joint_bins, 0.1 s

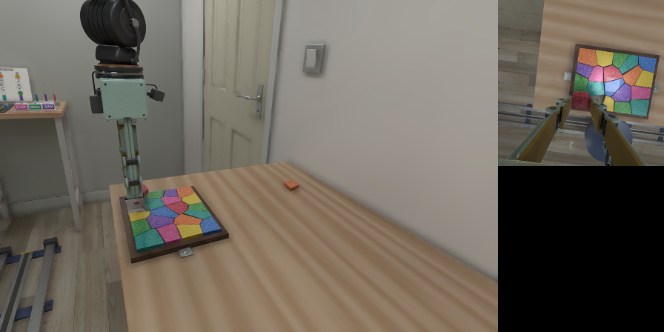R joints -36 38 127 -1 14 38, 520 356 65, 1 0 -100, 0 -100 0, 47. Torso joints 154. Camera 470 -276 356, 47 81 -37, 88 -48 7

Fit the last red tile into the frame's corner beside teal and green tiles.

128 128 128 128 127 128 64 128
